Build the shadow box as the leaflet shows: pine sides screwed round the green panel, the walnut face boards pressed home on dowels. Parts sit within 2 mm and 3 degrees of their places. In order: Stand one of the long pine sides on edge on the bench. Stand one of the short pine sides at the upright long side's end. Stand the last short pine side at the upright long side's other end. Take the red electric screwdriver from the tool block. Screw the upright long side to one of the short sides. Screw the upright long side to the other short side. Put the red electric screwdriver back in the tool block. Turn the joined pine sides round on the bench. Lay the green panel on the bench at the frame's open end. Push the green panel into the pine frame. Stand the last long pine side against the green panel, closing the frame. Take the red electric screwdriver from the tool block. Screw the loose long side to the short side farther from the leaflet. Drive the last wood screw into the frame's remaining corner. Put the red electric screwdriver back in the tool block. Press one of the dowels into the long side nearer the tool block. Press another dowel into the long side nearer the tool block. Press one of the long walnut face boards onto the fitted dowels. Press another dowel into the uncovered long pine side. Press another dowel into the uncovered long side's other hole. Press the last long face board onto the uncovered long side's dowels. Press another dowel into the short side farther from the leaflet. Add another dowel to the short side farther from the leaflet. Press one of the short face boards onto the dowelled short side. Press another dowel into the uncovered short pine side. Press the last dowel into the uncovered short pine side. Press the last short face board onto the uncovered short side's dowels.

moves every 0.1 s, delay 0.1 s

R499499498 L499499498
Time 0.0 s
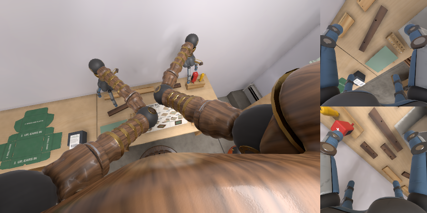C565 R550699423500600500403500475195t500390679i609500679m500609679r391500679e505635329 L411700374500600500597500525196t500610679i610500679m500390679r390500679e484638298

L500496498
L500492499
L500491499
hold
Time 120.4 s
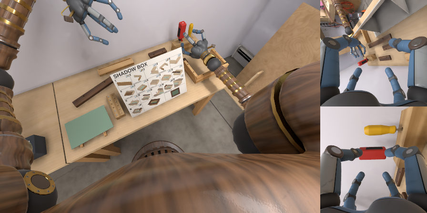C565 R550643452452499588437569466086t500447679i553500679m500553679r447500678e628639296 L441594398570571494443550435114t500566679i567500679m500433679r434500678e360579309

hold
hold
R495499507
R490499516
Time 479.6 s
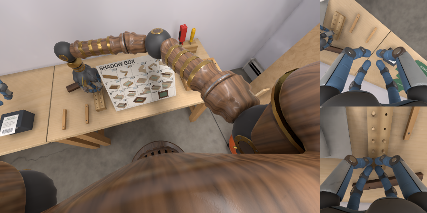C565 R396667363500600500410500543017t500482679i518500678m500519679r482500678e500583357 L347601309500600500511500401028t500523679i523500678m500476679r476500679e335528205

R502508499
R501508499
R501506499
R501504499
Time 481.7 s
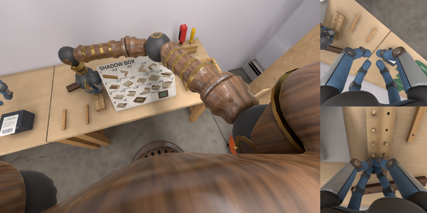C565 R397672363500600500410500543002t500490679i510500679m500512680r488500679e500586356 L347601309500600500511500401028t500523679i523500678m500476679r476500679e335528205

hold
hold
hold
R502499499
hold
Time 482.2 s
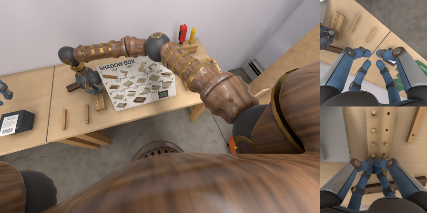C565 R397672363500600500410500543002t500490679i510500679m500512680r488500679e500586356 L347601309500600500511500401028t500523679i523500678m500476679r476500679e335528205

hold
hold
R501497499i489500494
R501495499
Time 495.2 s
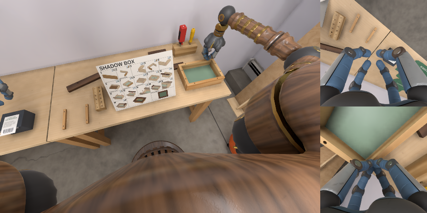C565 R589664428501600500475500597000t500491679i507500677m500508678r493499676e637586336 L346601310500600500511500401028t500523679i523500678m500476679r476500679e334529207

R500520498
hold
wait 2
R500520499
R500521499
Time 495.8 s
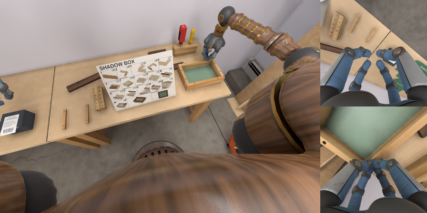C565 R589664428501600501475500597000t500491679i508501677m500509678r493499675e637586336 L346601310500600500511500401028t500523679i523500678m500476679r476500679e334529207

R500522498
R500522498
hold
hold
R500514498t500506497i495499498m501494498r505502498e499503500
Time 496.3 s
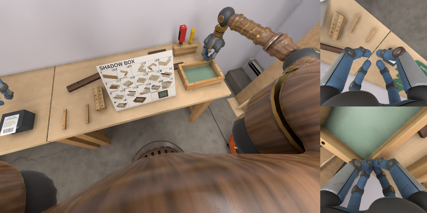C565 R589665429500600501475499597000t500490680i509501677m499509678r490497677e637586336 L346601310500600500511500401028t500523679i523500678m500476679r476500679e334529207

R500508498t500502499i498500499m500498499r502501499
R500504498t500499500i501500500m500501500r499500500
R500500498t500499500i501500500
R500495498t500498500i502500500m500501500r498500500
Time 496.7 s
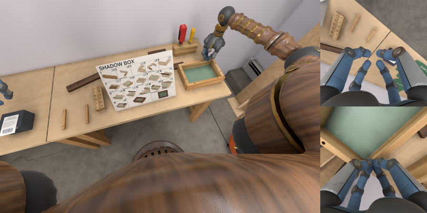C565 R589665427500600500475500597002t500489680i510501678m499511678r489497678e637585335 L346601309500600500511500401028t500523679i523500678m500476679r476500679e334529206

R500488499t500498500i503500500m500502500r498500500
R501481499t500493499i506500500m500506499r494501500
R501478499i506499501m500506500r494502501e501487502
R500481499t500496499r496502501e501487502
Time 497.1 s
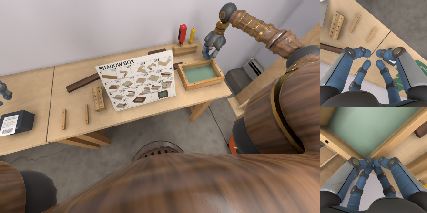C565 R589659427500600500475500597011t500483680i514501678m499514677r485498678e638581335 L346601309500600500511500401028t500523679i523500678m500476679r476500679e334528205

R500485499m501502501
R501491499m501501501
Rt500501500
R500500499i501500500r499501500
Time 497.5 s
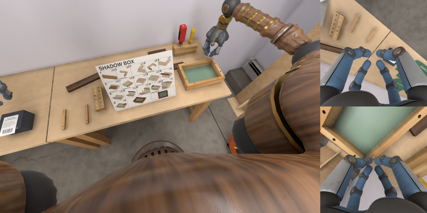C565 R589653427500600500475500597017t500481679i517500678m500518679r482499679e638579335 L346601309500600500511500401028t500523679i523500678m500476679r476500679e334528205

hold
hold
R500500499
hold
R501501499
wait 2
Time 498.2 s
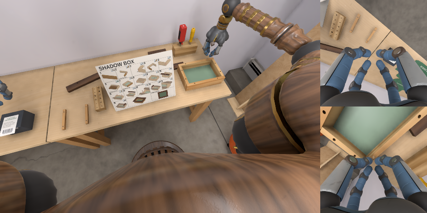C565 R589654427500600500475500597016t500482679i518500678m500518679r482500679e638579335 L346601309500600500511500401028t500523679i523500678m500476679r476500679e334528205

R500499499
hold
R499494499
R499484499
R488480498500498500500
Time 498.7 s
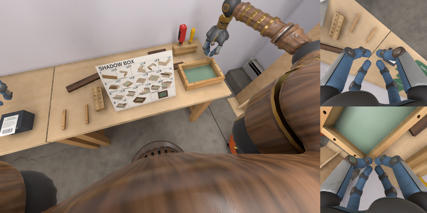C565 R588652427500600500475500597016t500482679i518500678m500518679r482500679e638579335 L346601309500600500511500401028t500523679i523500678m500476679r476500679e334528205

R469483496500495500500e490493512
R454487495500493500500e484493518
R448491495500492500500e481495520
R447494495500491500500e478500521
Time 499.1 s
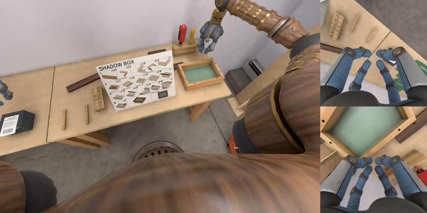C565 R571645425500600500466500594016t500482679i518500678m500518679r482500679e633575341 L346601309500600500511500401028t500523679i523500678m500476679r476500679e334529205

R447495494500491500500e476499522
R448495494500492501500e475497522
R448495494500491501500
R448494495500491500500
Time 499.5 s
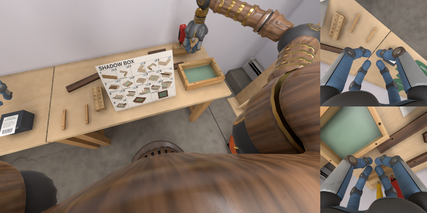C565 R547643423500600500453500588016t500482679i518500678m500518679r482500679e622573351 L346600309500600500511500401028t500523679i523500678m500476679r476500679e334528205

R448494495500492500500e466500523
R448495495500492501500e467497521
R448495494500492501500e466496520
R448496493500492501500e464499519
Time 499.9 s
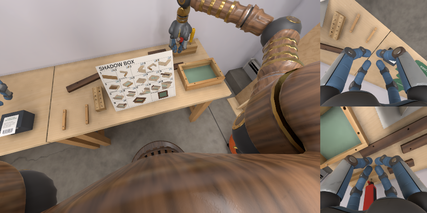C565 R524641421500600500442500582016t500482679i518500678m500518679r482500679e608573360 L346601309500600500511500401028t500523679i523500678m500476679r476500679e334529205

R448496492500493500500e462499518
R448497491500494500500e460500517
R448497491501494501500e460501515
R449497491501494501500e458499514
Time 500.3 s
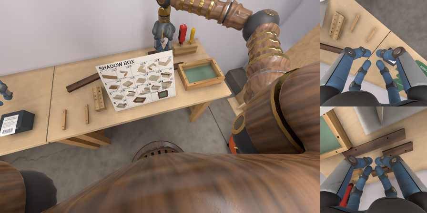C565 R500640418500600500434500576016t500482679i518500678m500518679r482500679e591572367 L346601308500600500511500401028t500523679i523500678m500476679r476500679e334528204

R450497490500495501500e458499512
R450498489500496501500e458500510
R449499488500496501500e455499509
R449499487501496500500
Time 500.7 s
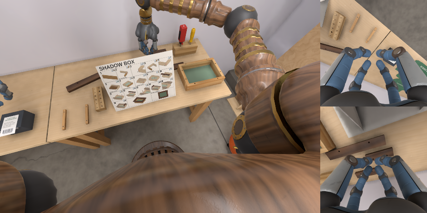C565 R477639414500600499429501571016t500482679i518500678m500518679r482500679e573571372 L346601308500600500511500401028t500523679i523500678m500476679r476500679e335528204

R449499487501497500500
R449499487500497501500e454500502
R450500487500497501500e453500500
R450500487501497501500e452499498
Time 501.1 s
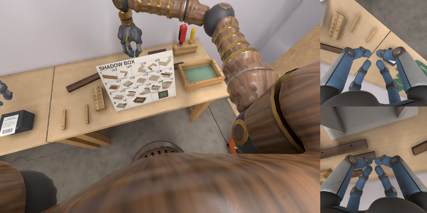C565 R454639409501600499426501567016t500482679i518500678m500518679r482500679e552571374 L346601308500600500511500401028t500523679i523500678m500476679r476500679e335528204

R449500487501497501500e448498496
R450499487501497501500
R450500485500497501500
R451501483500497501500
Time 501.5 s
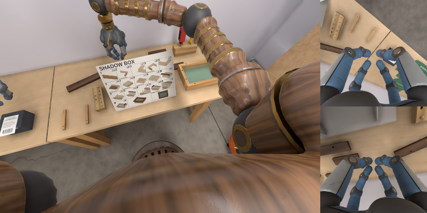C565 R431640403500600499423501564016t500482679i518500678m500518679r482500679e531570371 L346601308500600500511500401028t500523679i523500678m500476679r476500679e335528205

R452503481501496500500e449500484
R454505478501495500500e452499482
R456507474501494501500e455500482
R461511468501494501500
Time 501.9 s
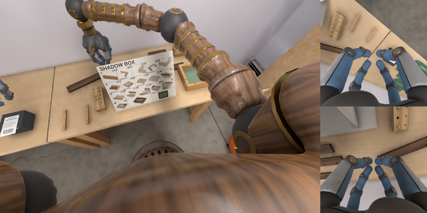C565 R410643394501600499418501558016t500482679i518500678m500518679r482500679e510570364 L347601308500600500511500401028t500523679i523500678m500476679r476500679e335528205

R467513463501493501500
R474517460501492501500
R481522459500492501500
R486527464500493501500e484515489
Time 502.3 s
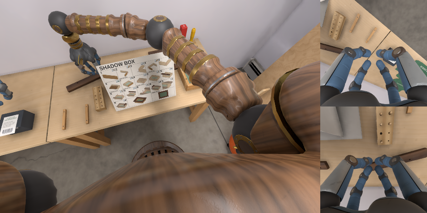C565 R397650377500600500412500548016t500482679i518500678m500518679r482500679e500575358 L347601309500600500511500401028t500523679i523500678m500476679r476500679e335528205

R490533474500495501500e487515490
R494533484
R499529493500499500500
R501518498
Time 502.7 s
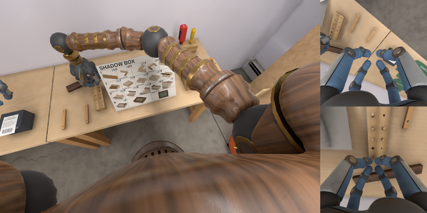C565 R394663370500600500410500544016t500482679i518500678m500518679r482500679e497580356 L347601309500600500511500401028t500523679i523500678m500476679r476500679e335528205

R502507499
hold
hold
hold
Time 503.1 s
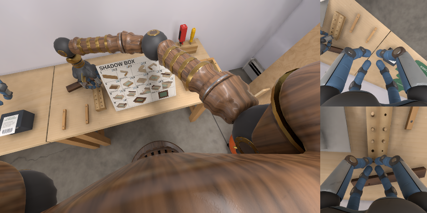C565 R394666370500600500410500544016t500482679i518500678m500518679r482500679e497583355 L347601309500600500511500401028t500523679i523500678m500476679r476500679e335528205

hold
hold
R502498500
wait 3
R502502499
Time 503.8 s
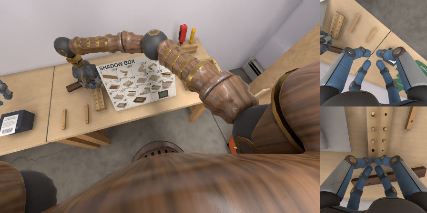C565 R394666370500600500410500544016t500482679i518500678m500518679r482500679e497583355 L347601309500600500511500401028t500523679i523500678m500476679r476500679e335528205

R503505498
R503508498
R502508499
R502508500
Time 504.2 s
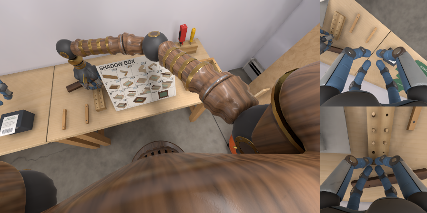C565 R394669369500600500410500544016t500482679i518500678m500518679r482500679e497584355 L347601309500600500511500401028t500523679i523500678m500476679r476500679e335528205

R501507499
R501505499
R501502499
hold
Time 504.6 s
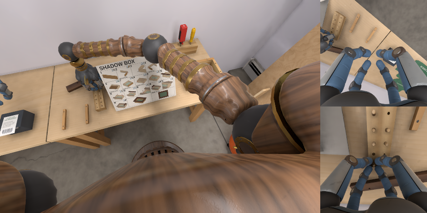C565 R394672370500600500410500544016t500482679i518500678m500518679r482500679e497586354 L347601309500600500511500401028t500523679i523500678m500476679r476500679e335528205

hold
R501500499t500505500i496500500m500495500r504500500
hold
Rt500505500i496500500m500495500r505500500
R502501499t500505500i495500500m500495500r505500500
Rt500505500i495500500m500495500r505500500
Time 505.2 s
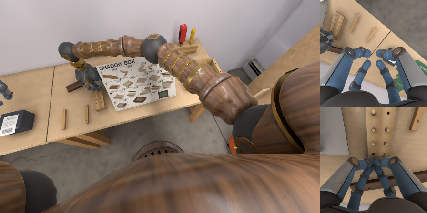C565 R394672370500600500410500544007t500487679i514500679m500514679r485500679e497586354 L347601309500600500511500401028t500523679i523500678m500476679r476500679e335528205

Rt500500499i495500500m500499500r506500500
Ri494500499m500500499r502500499
Rt500506498i495500497m500493497r505500497
Rt500510496i491500494m500488494r510500494
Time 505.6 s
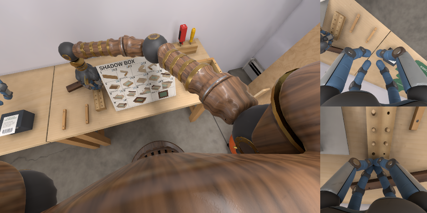C565 R394672370500600500410500544006t500488679i511500680m500513680r488500680e497586354 L347601309500600500511500401028t500523679i523500678m500476679r476500679e335528205

Rt500511495i487500492m500485492r514500492
hold
hold
hold
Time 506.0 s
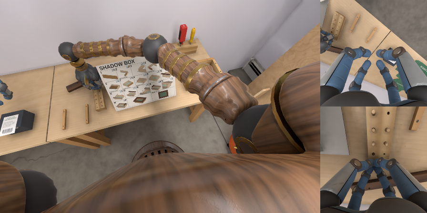C565 R394672370500600500410500544002t500490679i511501679m500512680r489500679e497586354 L347601309500600500511500401028t500523679i523500678m500476679r476500679e335528205

hold
R502501499
R502500499
hold
hold
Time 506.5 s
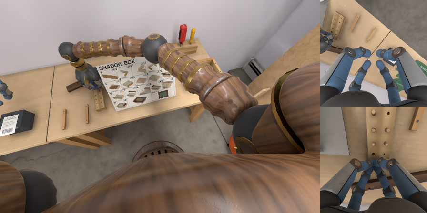C565 R394672370500600500410500544002t500490679i511501679m500512680r488500679e497586354 L347601309500600500511500401028t500523679i523500678m500476679r476500679e335528205

hold
R501498499t500510494i489500493
R501496499
R501494499
R502491499
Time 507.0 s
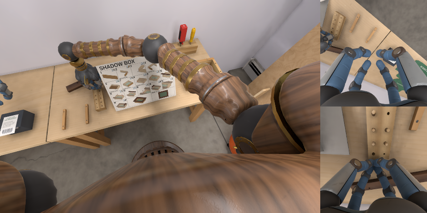C565 R394671370500600500410500544002t500490679i510501679m500512680r488500679e497586354 L347601309500600500511500401028t500523679i523500678m500476679r476500679e335528205

R502488499e498492500
R502484500
R502477502
R503472507500502500500i490500494m499485491
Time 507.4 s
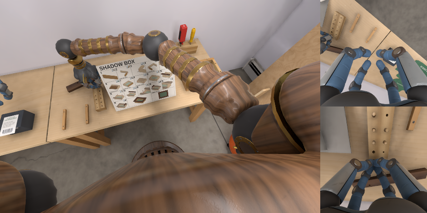C565 R394666370500600500410500544002t500490679i510501679m500512680r488500679e498582356 L347601309500600500511500401028t500523679i523500678m500476679r476500679e335528205

R506473520500506500500
R509476534500509500500e500485502
R512480542500511500500
R515482544500512500500
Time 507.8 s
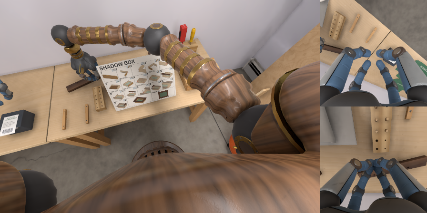C565 R397655381500600500415500553002t500490679i511501679m500512680r488500679e499575358 L347601309500600500511500401028t500523679i523500678m500476679r476500679e335528205

R523483541500512500500
R532485536500512500500
R540487530500511501500e531495516
R544489524501510500500e537493517
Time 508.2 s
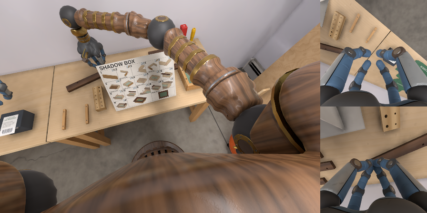C565 R408648398500600499426500567002t500490679i511501679m500512680r488500679e509573363 L347601309500600500511500401028t500523679i523500678m500476679r476500679e335528205

R548490519501509500500t500511494i491500495r513501493
R549491514500508500500
R550492512499507500500
R551494510499506499500e542499510
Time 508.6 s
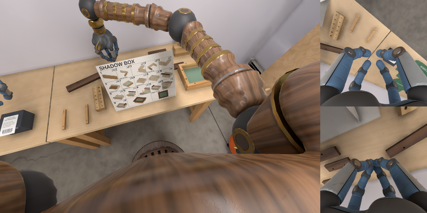C565 R426644406499600501435499576002t500490679i511501679m500512680r489501679e525572369 L347601308500600500511500401028t500523679i523500678m500476679r476500679e335528204

R551494510499506499500e542496508
R551493509499507500500
R551494509500507500500
R551494509500506499500e541500501
